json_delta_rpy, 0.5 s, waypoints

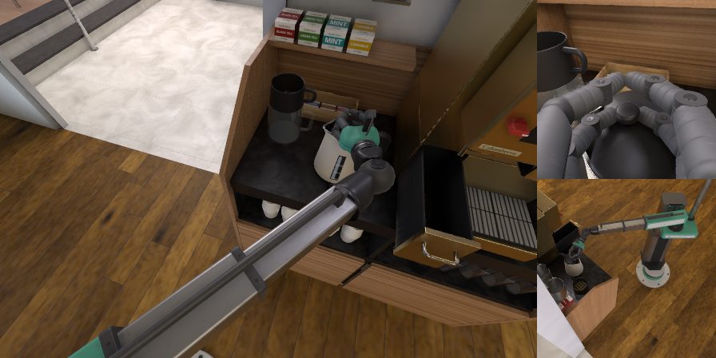R 425 -942 233, 86 -45 -23, -46 -89 0, 0, tips 18 -7 147, 18 6 147, -18 16 147, -18 -15 147. Camera 55 -499 703, 50 -25 -83, -44 -90 1

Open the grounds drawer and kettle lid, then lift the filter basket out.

{"arm": {"position": {"x": -3.9, "y": -4.4, "z": 10.7}, "rotation": {"roll": 7.0, "pitch": -6.1, "yaw": -0.9}, "thumb": {"thumb_x": 0.0, "thumb_y": 2.0, "thumb_z": -2.0}, "index": {"index_x": 0.0, "index_y": -6.7, "index_z": -3.5}, "middle": {"middle_x": 0.0, "middle_y": -8.7, "middle_z": -3.0}, "ring": {"ring_x": 0.0, "ring_y": 7.0, "ring_z": -2.4}}}
